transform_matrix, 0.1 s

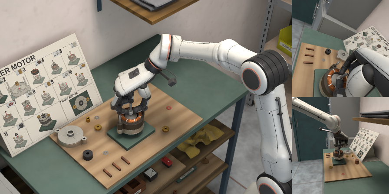R 650 -10 117, 1 2 -100, 64 77 2, 4, tips 24 48 155, 26 83 156, 9 63 92, -14 60 82, -31 59 74. Camera -165 944 1325, 46 -59 -67, -78 -63 2
matrix: -0.767 0.642 0.008 0.650 0.642 0.767 0.019 -0.010 0.006 0.019 -1.000 0.117; gripper: 0.004; thumb: 0.024 0.048 0.155; index: 0.026 0.083 0.156; middle: 0.009 0.063 0.092; ring: -0.014 0.060 0.082; little: -0.031 0.059 0.074

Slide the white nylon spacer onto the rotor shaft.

matrix: -0.767 0.642 0.008 0.650 0.642 0.767 0.019 -0.011 0.006 0.019 -1.000 0.117; gripper: 0.008; thumb: 0.024 0.045 0.155; index: 0.025 0.086 0.156; ring: -0.014 0.060 0.081; little: -0.030 0.058 0.075
